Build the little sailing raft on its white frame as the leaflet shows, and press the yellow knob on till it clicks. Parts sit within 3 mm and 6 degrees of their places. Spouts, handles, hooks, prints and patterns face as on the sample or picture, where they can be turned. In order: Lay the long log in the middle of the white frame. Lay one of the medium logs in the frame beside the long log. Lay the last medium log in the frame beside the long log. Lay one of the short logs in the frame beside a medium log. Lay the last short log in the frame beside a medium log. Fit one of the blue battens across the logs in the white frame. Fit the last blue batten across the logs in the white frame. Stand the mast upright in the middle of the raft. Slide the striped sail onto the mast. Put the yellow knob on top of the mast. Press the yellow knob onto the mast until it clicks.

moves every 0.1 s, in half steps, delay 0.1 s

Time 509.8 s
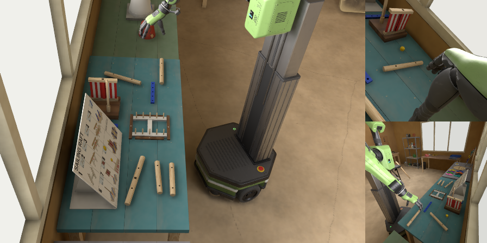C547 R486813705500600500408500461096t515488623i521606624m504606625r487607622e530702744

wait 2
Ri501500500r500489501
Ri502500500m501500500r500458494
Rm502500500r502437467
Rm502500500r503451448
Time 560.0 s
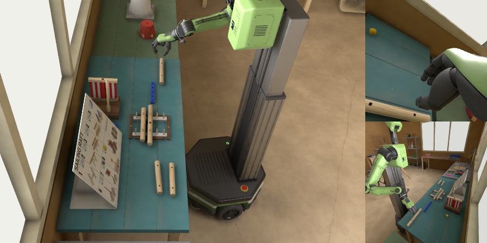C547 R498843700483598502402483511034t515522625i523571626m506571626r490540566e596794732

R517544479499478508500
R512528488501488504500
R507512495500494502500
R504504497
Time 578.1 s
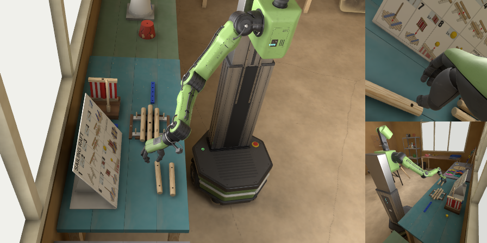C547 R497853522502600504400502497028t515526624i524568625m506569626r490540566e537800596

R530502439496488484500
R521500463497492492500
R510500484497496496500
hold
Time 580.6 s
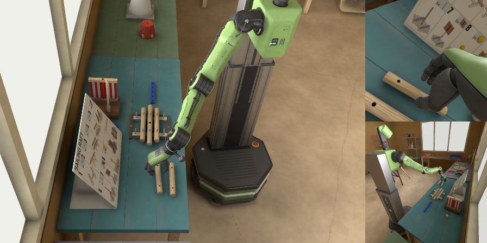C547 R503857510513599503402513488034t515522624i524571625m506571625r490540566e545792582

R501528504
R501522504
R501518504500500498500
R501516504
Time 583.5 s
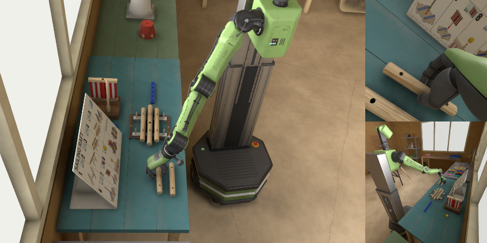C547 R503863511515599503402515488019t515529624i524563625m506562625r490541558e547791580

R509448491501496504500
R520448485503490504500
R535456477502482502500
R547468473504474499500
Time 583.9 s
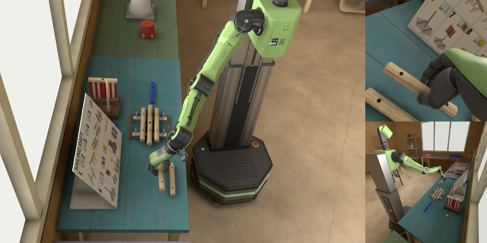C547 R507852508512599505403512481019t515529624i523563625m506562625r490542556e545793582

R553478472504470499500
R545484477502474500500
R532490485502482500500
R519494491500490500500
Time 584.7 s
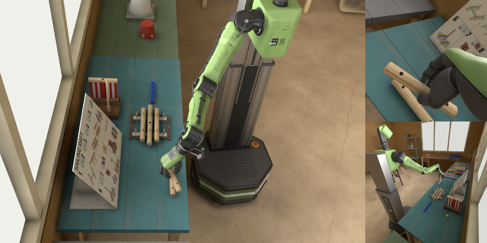C547 R517848503511599509409513461019t515529624i523563625m506562625r490542556e549795582

B496500497
B486500486
B472501471
R495496509 B458502457
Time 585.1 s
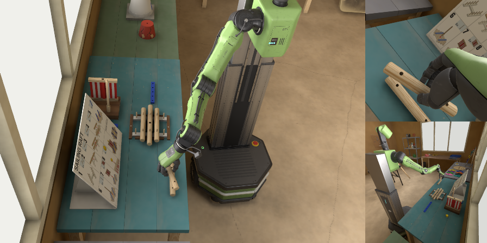C547 R510848512511599510407513465019t515529624i523563625m506562625r490542556e544795591

R494494511 B448502449
B443503445
B442503443
B446503448
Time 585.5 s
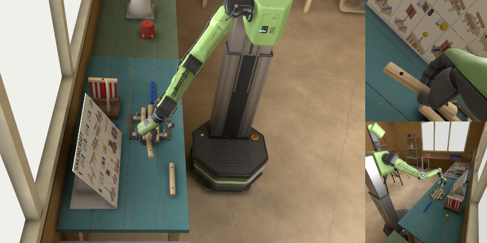C547 R483848559512599507403513482019t515529624i523563625m506562625r490542556e531794629

B455502457
B467501468
B481501482
R503502492
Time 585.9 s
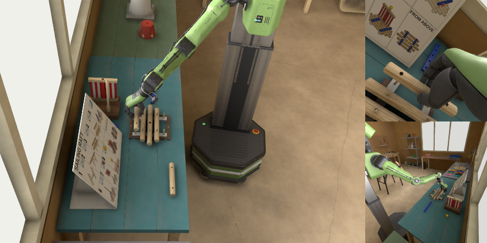C547 R472847588513599505401513491019t515529624i523563625m506562625r490542556e526794651

R503502492
R501502496t500512497r500501500
hold
hold
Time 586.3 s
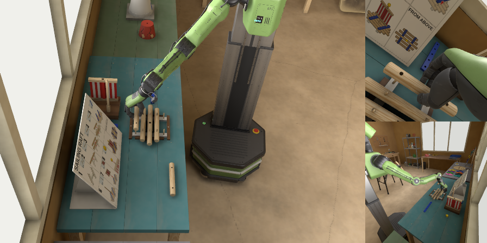C547 R472848587513599506401513491019t515529624i523563625m506562625r490543556e526795653

hold
hold
hold
R500502498500500498500
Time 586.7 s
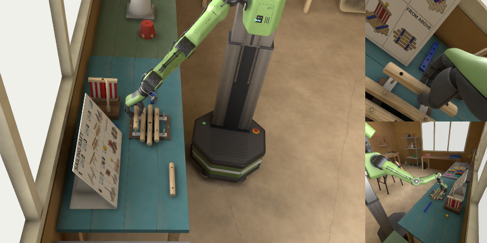C547 R472848588513599506401513491019t515529624i523563625m506562625r490543556e526795654

R500506498501502496500
R499512496501502496500
R499516496501502496500
R499514496
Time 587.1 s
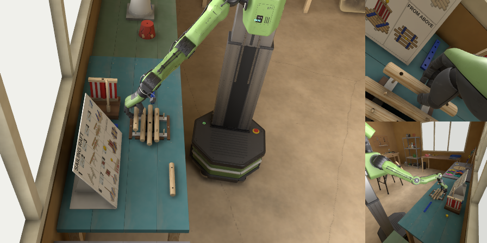C547 R472850588516599506402516493019t515529624i523563625m506562625r490543556e526793651

R500508498500500498500
hold
R500500500
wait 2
R502502500
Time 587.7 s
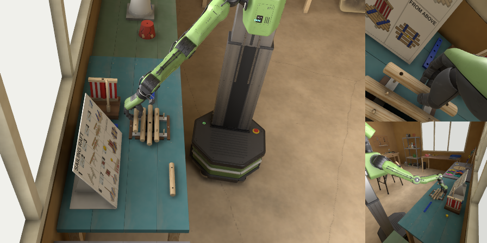C547 R472851587517598506402517493019t515529624i523563625m506562625r490543556e527792650

R502506502
R500514502498500500500
R500518502
R500522502
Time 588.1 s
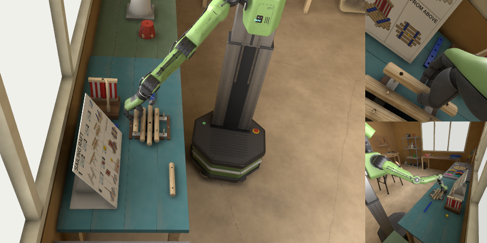C547 R472854587517598505402517493019t515529624i523563625m506562625r490543556e527792650

R500524502498500498500
R500524500
R500522500498500498500
R500518500
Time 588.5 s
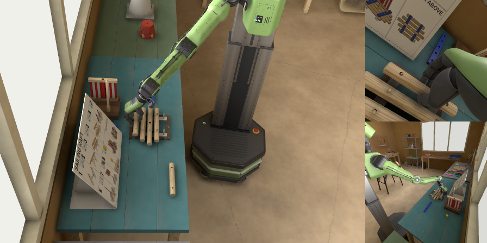C547 R472859588518598505402518493019t515529624i523563625m506562625r490543556e528792649

R500516500
R500512500
R500508500500500500500
hold
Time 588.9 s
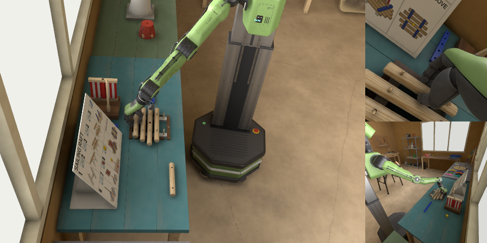C547 R472862588519598504402519492019t515529624i523563625m506563625r490543556e528791648

hold
hold
Rt500506499i500497500m500497499
Rt500499500i500499500m500499500
Rt500498500i500501500m500501500
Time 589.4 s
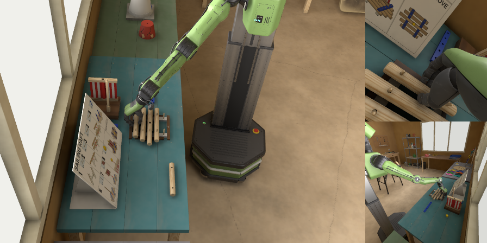C547 R472862588519598504402519492019t515529624i523564625m506563625r490543556e528791648

Rt500497500i500503500m500503500
Rt500497500i500503500m500503500
R500500500500500500500
Rt500496500
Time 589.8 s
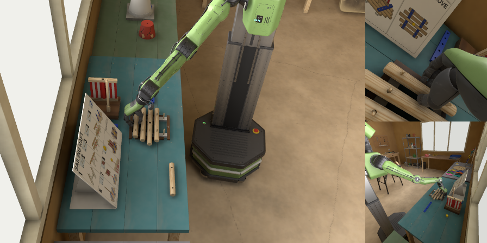C547 R472862588519598504402519492023t515528624i524566626m506566626r490543556e528791648

Rt500496500
R502498500t500496501
R502494500t500495501
R502484498
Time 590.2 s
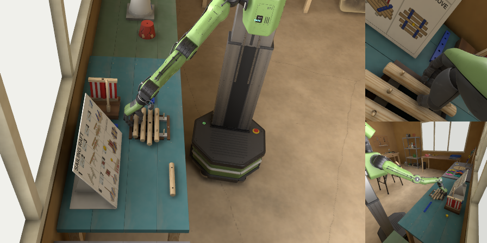C547 R472862588519598504402519492025t515527624i524567626m506566626r490543556e528791648

R501470496500500502500
R500458500503502504500
R497450508505504503500t500501500m500502500r500498504
R494452527507508505500t500502500i500501500r500497506
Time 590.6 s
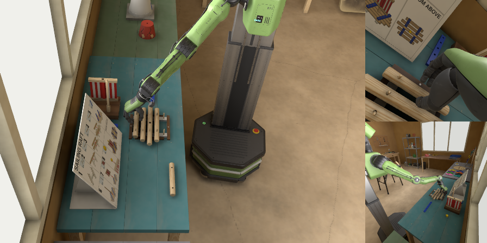C547 R472855587517598505402517493030t515523625i524567626m506567626r490543556e527792649

R492466554511514506500r500497507
R489480578517518506500t500502500r500499506
R489486592519520507500
R492486596520522509500
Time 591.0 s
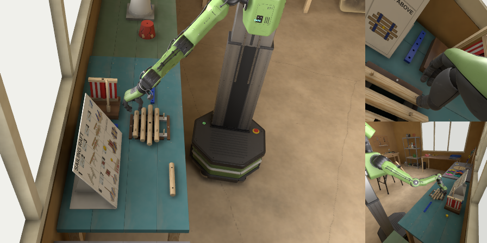C547 R469848601513598512401512506029t515525625i524568626m506568626r490540564e524796658

R497486593518520510500r500500501
R503486576516516510500
R504488554511512506500
R503492532508508503500
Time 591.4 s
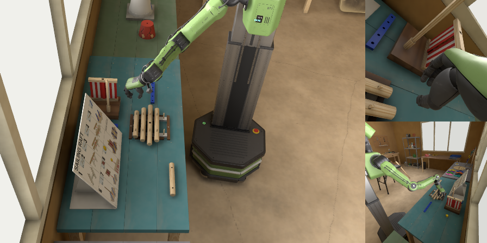C547 R469845619508597522402503520028t515525625i524568626m506568626r490540566e520799671

hold
hold
hold
B502500503
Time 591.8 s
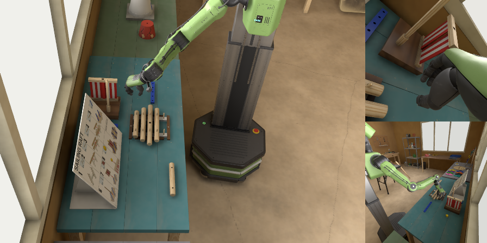C547 R469845622508597525403502523028t515525625i524568626m506568626r490540566e519799673

B507500512
B515500524
B522501535
B529501543
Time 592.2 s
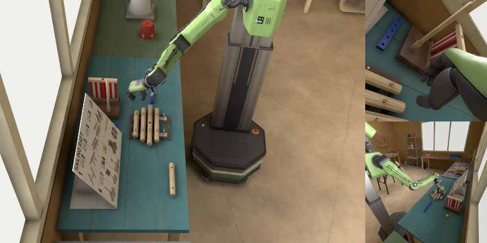C547 R474845608506597525401502516028t515525625i524568626m506568626r490540566e521799665

R503500495 B534501550
B539501559
R502498500500498500500 B541502567
B543502571
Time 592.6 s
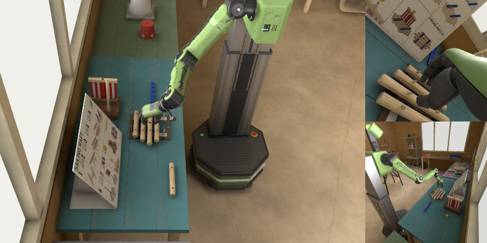C547 R498845561501597526400503495028t515525625i524568626m506568626r490540566e533799624

R504500497 B543502571
B542502569
B539502566
B534501559
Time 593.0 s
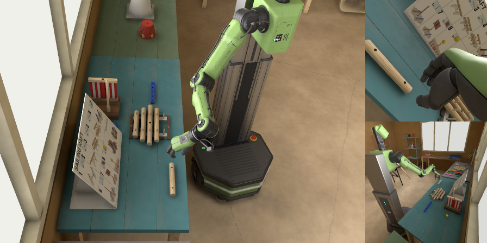C547 R528845523496597526403503476028t515525625i524568626m506568626r490540566e547799596

B529501550
R499498504 B523501540
B516500528
R496498503 B508500514
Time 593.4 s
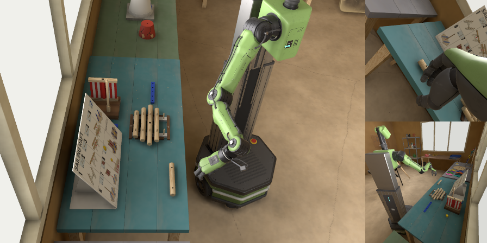C547 R555845500492596525407502462028t515525625i524568626m506568626r490540566e565799572

R494498503498502500500
hold
hold
hold
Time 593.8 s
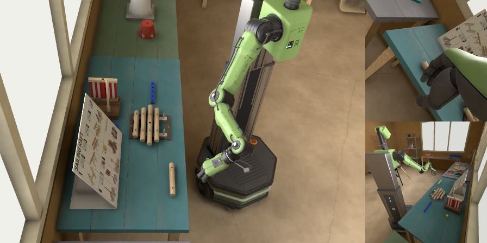C547 R556845498492597524408502462028t515525625i524568626m506568626r490540566e568799569

hold
hold
hold
hold
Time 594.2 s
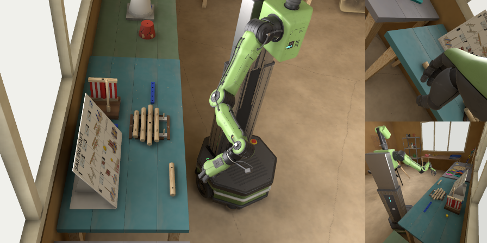C547 R557845498492597524408502462028t515525625i524568626m506568626r490540566e568799569

R486504504496504503500t500497500i500503500m500503500
R471512508493510507500
R446520516489516510500
R423524523484520514500
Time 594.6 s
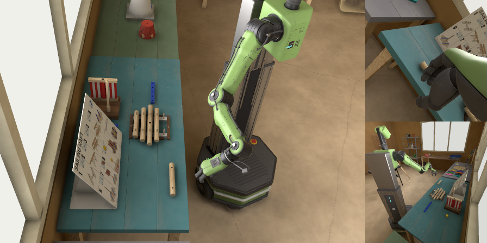C547 R553846499490597521406498466033t515523625i524571626m506571626r490540566e566799570

R409524529479522519500
R406520532477522520500
R408514531477522520500
R415508528476518518500
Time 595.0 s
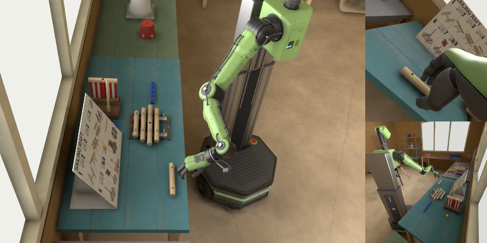C547 R533851504480598508403481484034t515523625i524571626m506571626r490540566e557798577

R436502521482512513500
R458500514489508510500
R479498507495504505500
hold
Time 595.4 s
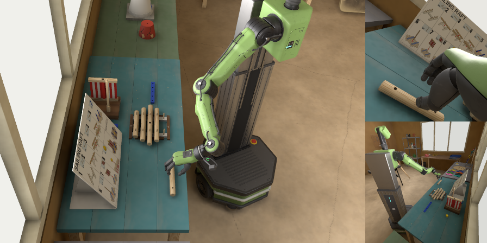C547 R520852508472596498404471495034t515523625i524571626m506571626r490540566e549795582

hold
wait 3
R500506502
R500514502500500498500
R499524504501500496500
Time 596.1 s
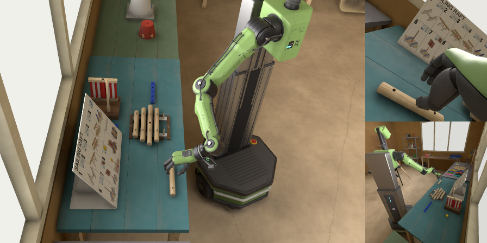C547 R520852508471596498404471495034t515523625i524571626m506571626r490540566e549795582

R499530504501498496500
R499532506501498496500
R499532506499500496500
R499528504499500496500
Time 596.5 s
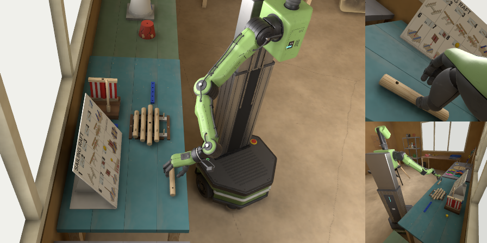C547 R519859509474597499404474494034t515523625i524571626m506571626r490540566e551797583

R501524504499500496500
R500518502
R500514502500500498500
R500510502500500498500
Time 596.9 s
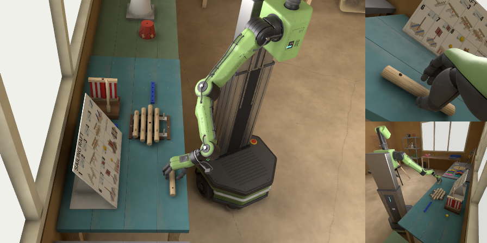C547 R519864510477597499403477494034t515523625i524571626m506571626r490540566e552799583

R500506502
R500502500
hold
R500500500
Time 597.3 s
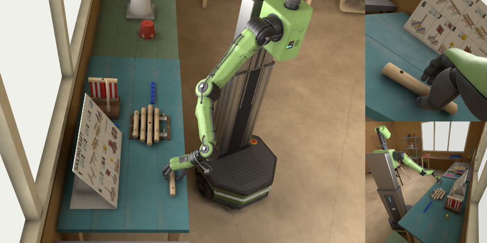C547 R519866510478598499403478494034t515523625i524571626m506571626r490540566e553799583

hold
Rt500505500i500495500m500495500
Rt500506500i500494500m500494500
Rt500506500i500494500m500494500
Rt500505500i500494500m500494500
Rt499500500i500494500m500494500
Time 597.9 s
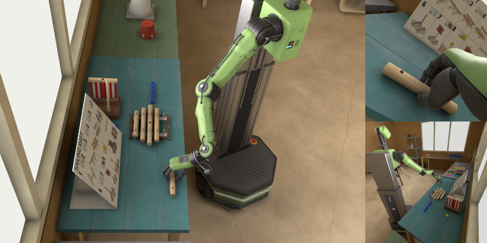C547 R519866510478598499403478494023t515528625i524566626m506566626r490540566e553799583

Rt500503499i500498499m500498499
Rt501510497i499497498m500497498r500501498
Rt501516496i499496498m499496497r500500497
Rm499495497r500500497
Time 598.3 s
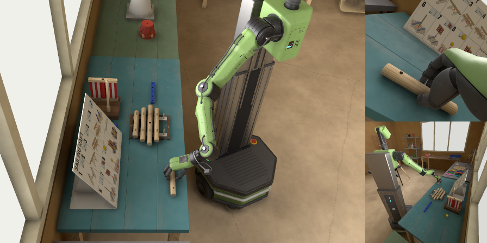C547 R519866510478598499403478494021t515528624i524563625m507564626r490540564e553799583

Ri499493498m500494497r500500497
Rr500500497
Rr500500497
Rr500501497
